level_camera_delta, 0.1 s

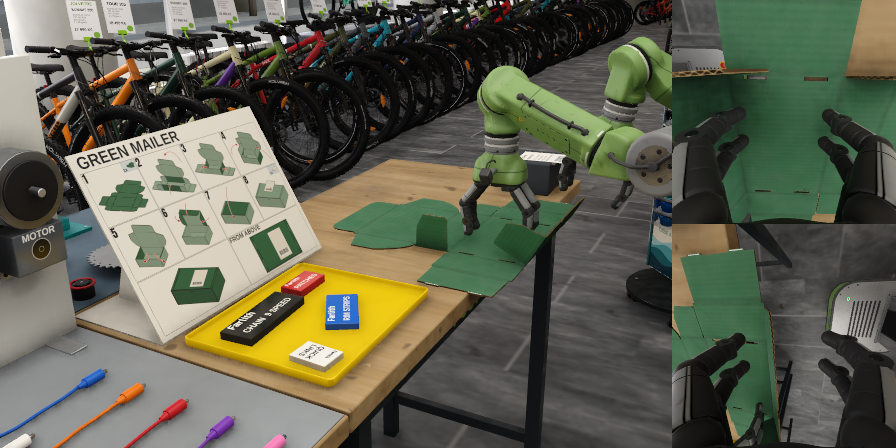R 486 423 1331, -19 98 11, 83 22 -52, 85, tips 18 -51 146, 18 50 146, -18 50 147, -18 -51 147. L 284 462 1238, 0 100 0, -85 0 53, 85, tips 18 50 147, 18 -51 147, -18 -51 147, -18 51 147. Base. Camera 1341, -1 34 94, 100 4 0

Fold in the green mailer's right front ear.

R556508497506500508501i500500500m500500500r500500500 L501512501500500500499t500499500i500500500m500500500r500500500 B500500500
